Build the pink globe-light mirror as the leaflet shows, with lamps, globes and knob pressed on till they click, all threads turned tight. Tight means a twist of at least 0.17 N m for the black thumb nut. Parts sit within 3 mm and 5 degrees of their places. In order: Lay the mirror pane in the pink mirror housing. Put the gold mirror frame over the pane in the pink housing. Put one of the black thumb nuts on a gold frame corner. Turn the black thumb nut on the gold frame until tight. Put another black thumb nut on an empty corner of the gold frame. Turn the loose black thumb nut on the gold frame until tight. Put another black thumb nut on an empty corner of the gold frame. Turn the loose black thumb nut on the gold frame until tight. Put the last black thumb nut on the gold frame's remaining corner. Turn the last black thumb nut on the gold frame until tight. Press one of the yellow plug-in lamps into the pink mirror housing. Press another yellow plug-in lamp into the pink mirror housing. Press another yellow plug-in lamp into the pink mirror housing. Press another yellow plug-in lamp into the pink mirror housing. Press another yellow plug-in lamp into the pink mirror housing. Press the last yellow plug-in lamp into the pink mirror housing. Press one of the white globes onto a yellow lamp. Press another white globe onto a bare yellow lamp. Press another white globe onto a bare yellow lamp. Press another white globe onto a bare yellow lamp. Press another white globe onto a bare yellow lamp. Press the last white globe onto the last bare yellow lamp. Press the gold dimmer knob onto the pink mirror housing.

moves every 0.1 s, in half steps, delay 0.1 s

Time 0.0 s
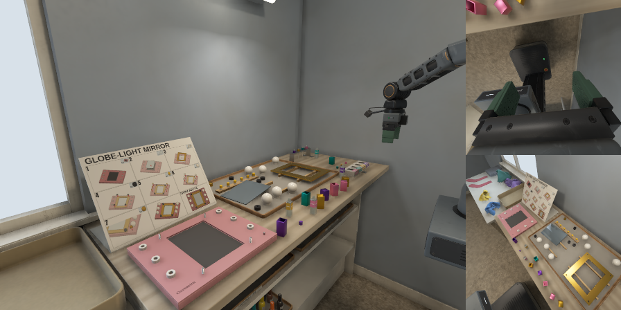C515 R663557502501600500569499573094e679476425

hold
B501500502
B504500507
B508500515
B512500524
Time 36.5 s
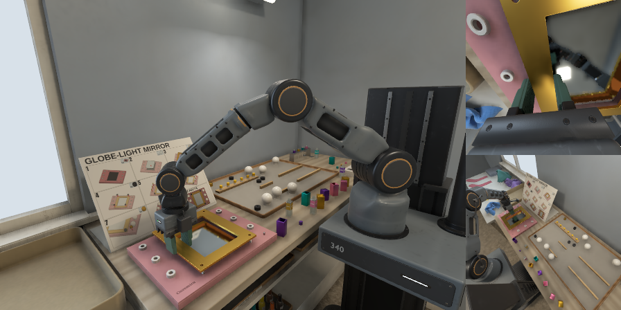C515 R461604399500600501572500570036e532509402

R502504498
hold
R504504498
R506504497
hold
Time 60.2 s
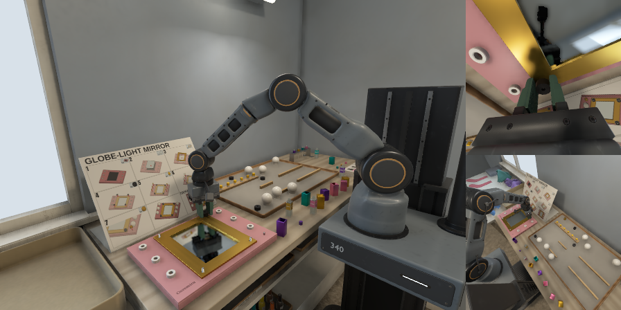C515 R473605446499600500407499462024e538504425

R500500500500610498500
R500500498500610498500
R500500498500610500500
R500500498500610500500
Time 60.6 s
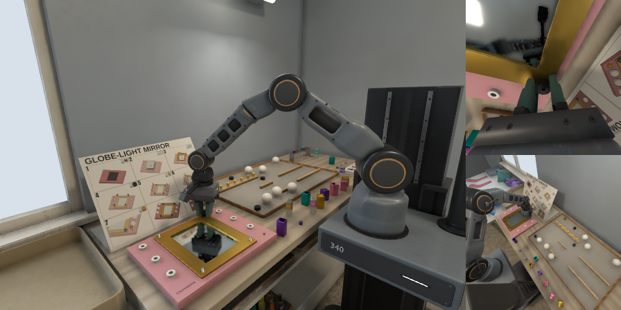C515 R473605446499600501408499540024e538504425

R502500498498610498500
R502500498498610498500
R502500498498610498500
R502500498500610498500
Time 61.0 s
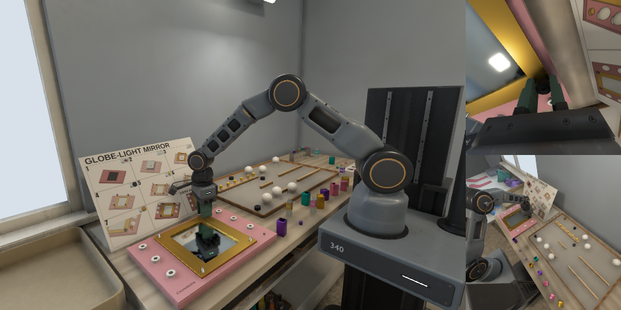C515 R473605446500600501463499593024e538505425

R502500498500610498500
R502500498498610498500
R502500498498610500500
R502500498500612500500
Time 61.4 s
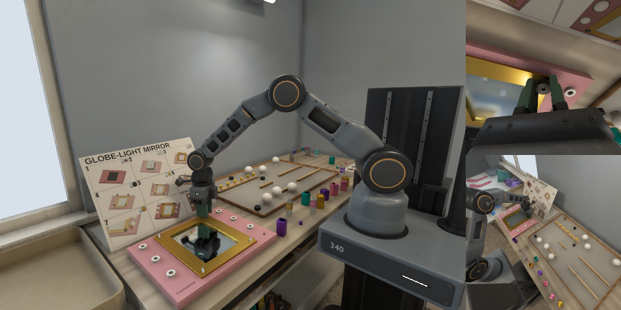C515 R473605446501600501549499587024e538505425

R502500498498612500500
R502500498498610500500
R502500498498610498500
R502500498498610498500
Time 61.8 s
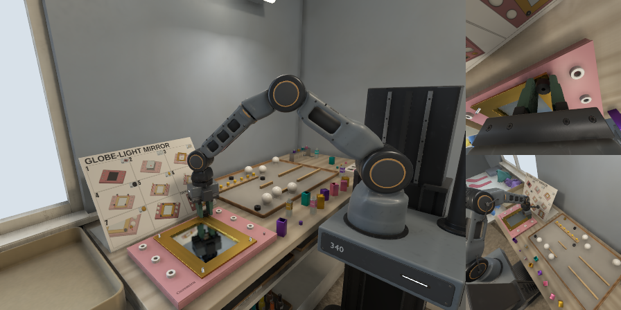C515 R473605446500600500596499527024e538505425

R502500496500610500500
R500500496500610500500
R500500496500610498500
R500500498498610498500
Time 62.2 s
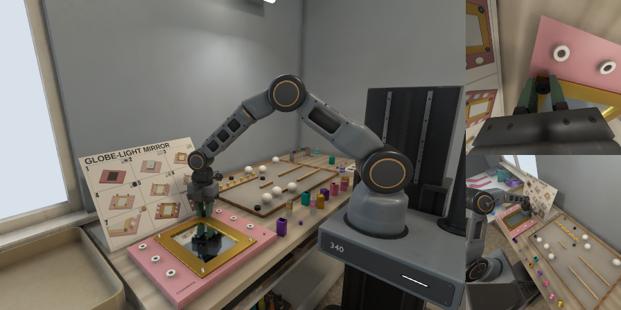C515 R474605446500600500591500459024e538505425

R500500498498610500500
R500500498500610500500
R500500498500610498500
R500500498498604498500
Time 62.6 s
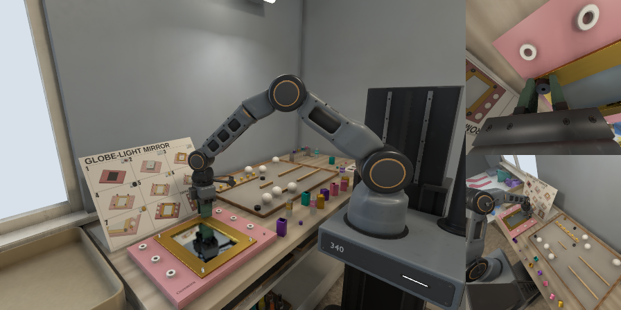C515 R474605446500600500535500406024e538505425

R500500498498568500500
hold
hold
hold
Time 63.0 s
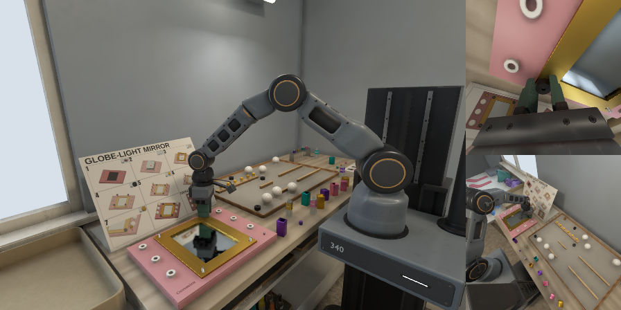C515 R474605446499600500486500401024e538505425

R500500498500500500510
hold
hold
hold
hold
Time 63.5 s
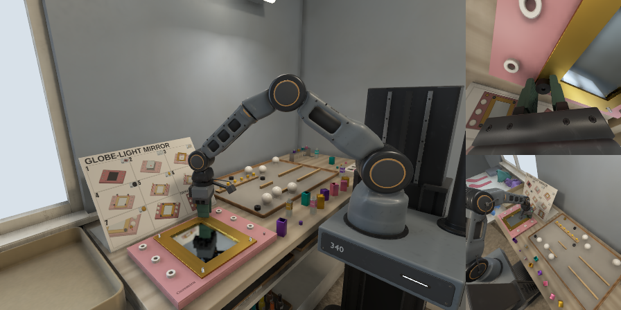C515 R474605446499600500486500401033e538505425

hold
R500498500500476500500
R500498500500434500500
R500500500500402500500
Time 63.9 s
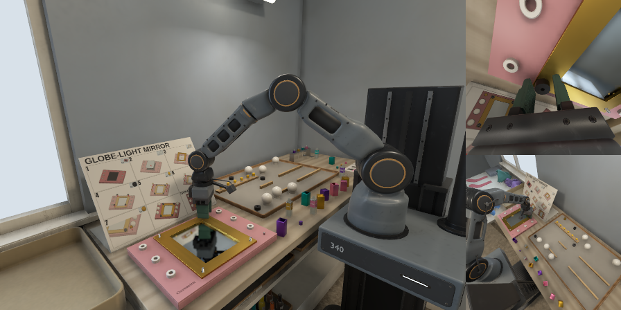C515 R474605446499600500492500400034e538505425

R500500500500392500500
R500500500500390500500
R500500500500390500500
R500500500500390500500
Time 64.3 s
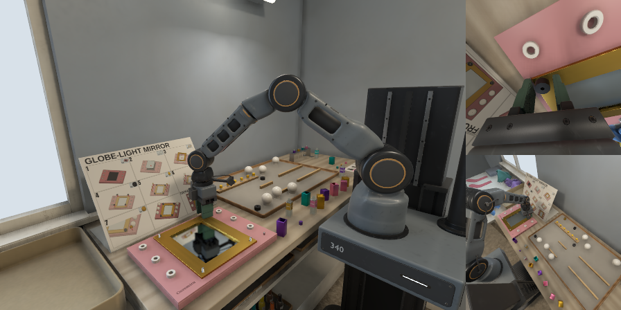C515 R474605446500600500561500421034e538505425

R500500500500390500500
R500500500498390500500
R500500500498390500500
R500500500500390502500
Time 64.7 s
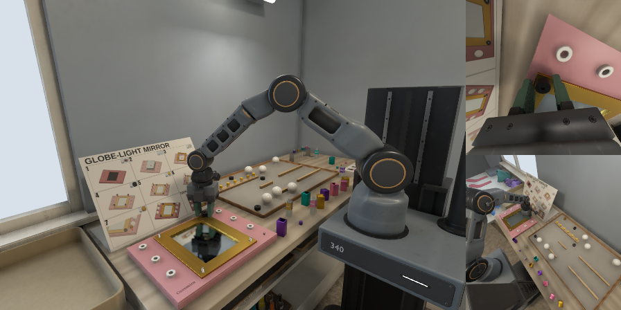C515 R473605446501600499600499497034e538505425

R502500500500390502500
R502500500500390500500
R500500502500390500500
R498500500500390500500
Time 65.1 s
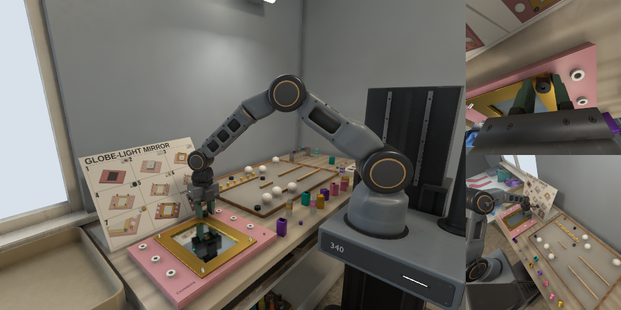C515 R474605446501600500572499569034e538505425

R500500500500390502500
R500500500500390502500
R500500500500390500500
R498498500500390500500
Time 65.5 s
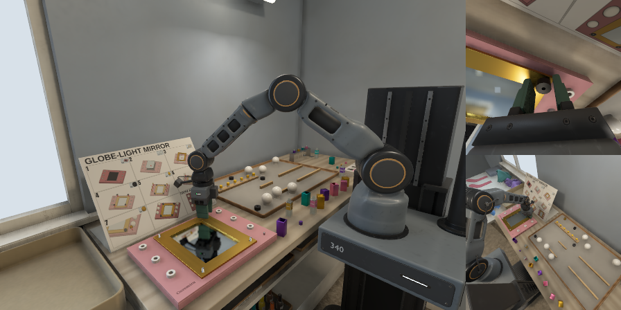C515 R474605446500600501502499600034e538505425

R500500500500390500500
R500500500500390502500
R500500500500390502500
R500500500500390502500
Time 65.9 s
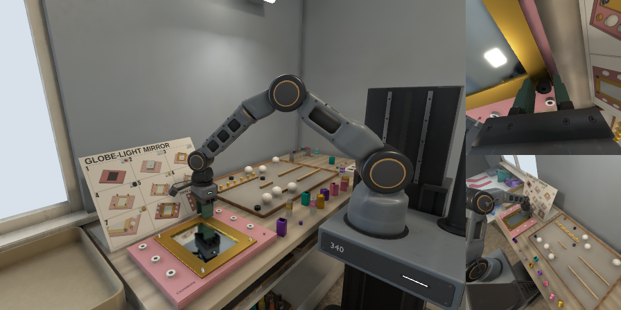C515 R473605446500600501430499572034e538505425

R500500500500390500500
R500500500500390500500
R500500500500390500500
R500500500500392502500
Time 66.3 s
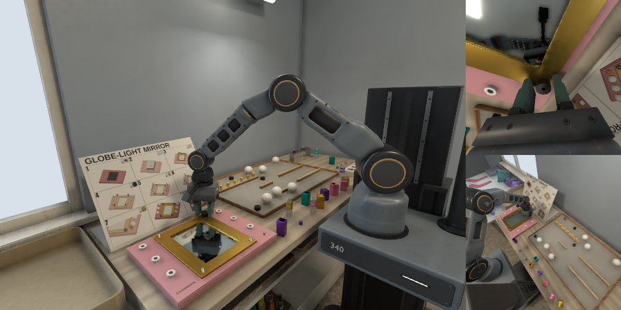C515 R473605446500600500400500501034e538505425

R500500500500392502500
R500498500500390502500
R500498500500390500500
R500500500500412500500
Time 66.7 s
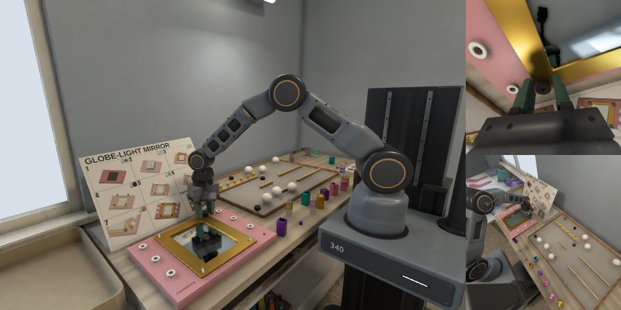C515 R473605446499600499428499430034e538505425

R500502500500454500500
hold
hold
R500500498500502500483
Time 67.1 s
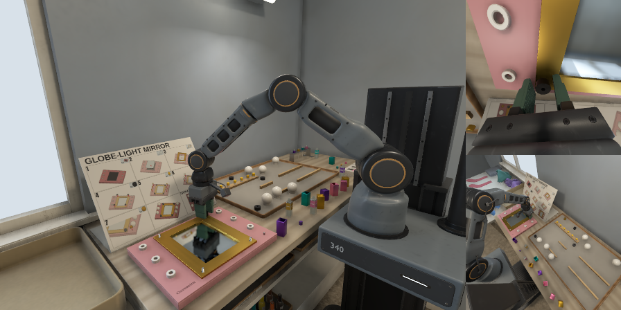C515 R473605446500600499452499412034e538505425

hold
R500498500
hold
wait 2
R500500498500506500500
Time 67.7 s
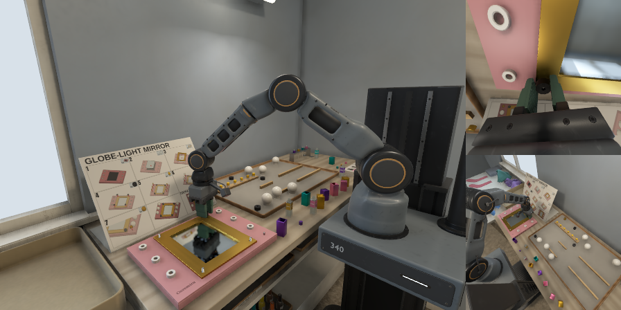C515 R474605446500600499452499412024e538505425

R500500498500544500500
R500500498500584500500
R500500500500606500500
R500500500500610500500
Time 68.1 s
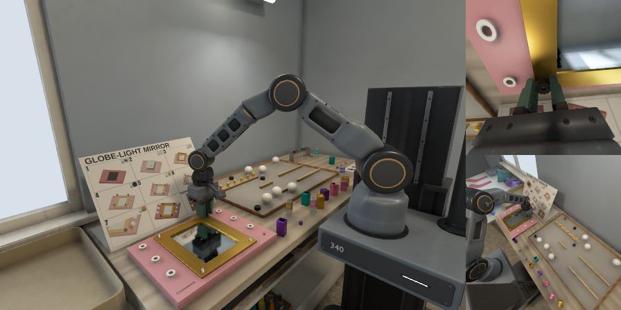C515 R474605446499600500422499438024e538504425

R500500500500610498500
R500500500500610498500
R500500500500610498500
R500500500500610498500
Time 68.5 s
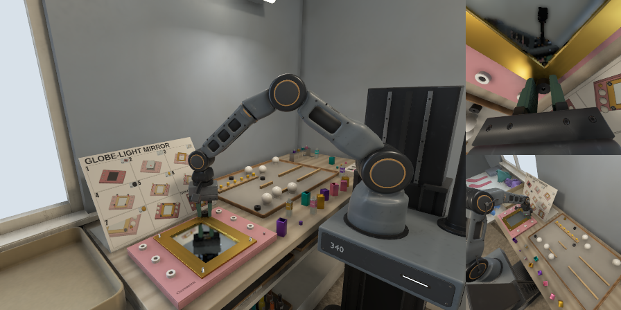C515 R473605446499600500401499512024e538504425

R500500500500610498500
R502500500500610498500
R502500500500610498500
R502500500500610498500
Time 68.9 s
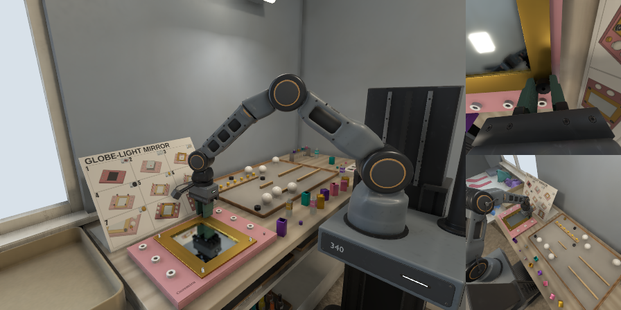C515 R473605446499600501438499578024e538504425

R502500498498610498500
R502500498498610498500
R502500498498610498500
R502500498498610498500
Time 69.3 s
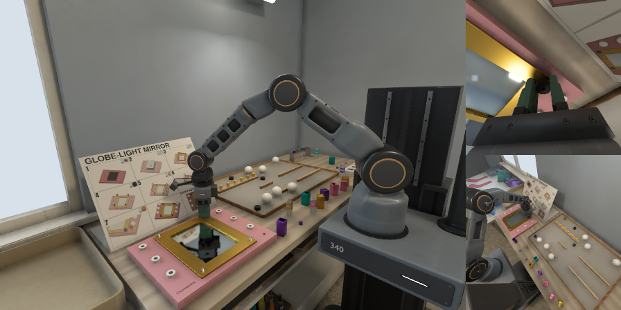C515 R473605446500600501512499599024e538505425

R502500498498610498500
R502500498498612500500
R502500498498612500500
R502500498498610500500
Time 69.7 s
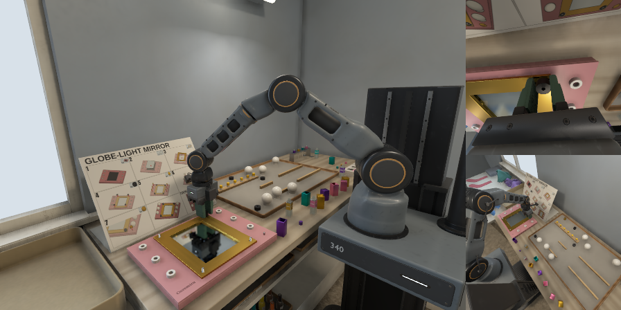C515 R473605446501600501573499569024e538505425

R502500498498610500500
R502500498498610500500
R502500498498610500500
R502500498498610500500
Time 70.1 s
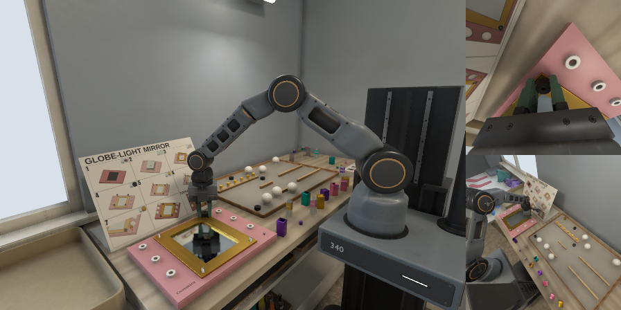C515 R473605446500600500599500487024e538505425

R500500498498610498500
R500500498500610498500
R500500498500610498500
R500500498500610498500
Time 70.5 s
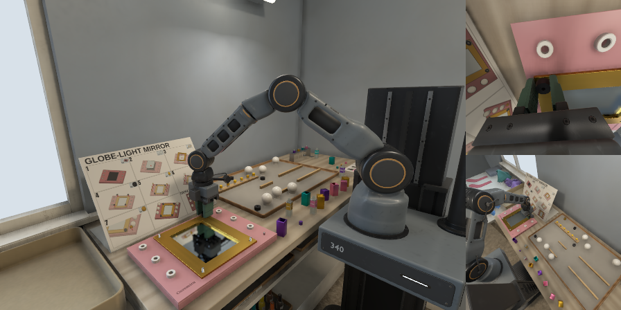C515 R474605446500600500568500427024e538505425

R500500498498610500500
R500500498498604500500
R500500498498568500500
hold
